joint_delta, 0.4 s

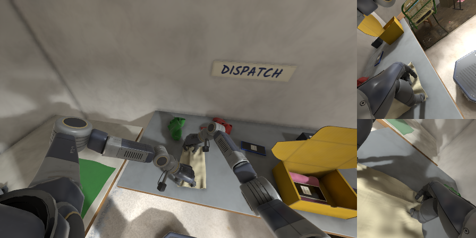R joints -1 49 -34 42 58 -68 -66, 574 23 15, 0 -1 -100, 15 99 -1, 14, tips 15 28 123, 15 71 124, 7 43 73, -10 41 65, -22 39 59. L joints 34 77 -125 96 94 -25 -35, 372 27 16, 0 2 -100, -4 100 2, 30, tips 15 -17 124, 15 -81 125, 6 -43 74, -10 -40 66, -21 -39 60. Torso joints 616. Base. Head 10 42. Camera 116 15 684, 73 13 -67, 17 -98 0

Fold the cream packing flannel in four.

R495501500498499503503486t501516497i502484498m500500495r500500494l502501496 L505497499500502499493475t501484498i501516499m500500496r500500496l500500497 B500500500
